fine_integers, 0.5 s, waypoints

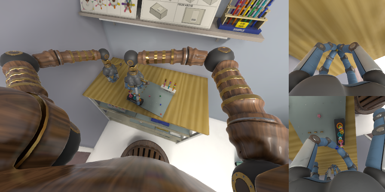R 539 172 1008, 0 0 -100, -38 92 0, 10, tips 0 -15 163, 132 0 168, 0 14 163, -131 0 168. L 683 440 900, 0 0 -100, -3 -100 0, 8, tips 0 13 178, 13 0 178, -1 -14 178, -14 1 178. Base. Camera 106 18 1619, 53 10 -84, 19 -98 0
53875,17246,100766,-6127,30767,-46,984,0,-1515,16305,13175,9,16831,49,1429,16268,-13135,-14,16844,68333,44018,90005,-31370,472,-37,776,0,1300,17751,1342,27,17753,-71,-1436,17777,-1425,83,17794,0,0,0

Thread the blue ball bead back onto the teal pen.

52763,18423,100875,-6157,30811,0,0,0,-1324,16199,13205,9,16833,47,1212,16091,-13143,-14,16835,68355,43973,90012,-31369,475,-35,0,-100,894,17515,925,77,17538,-66,-845,17479,-939,88,17561,-2,-2,0
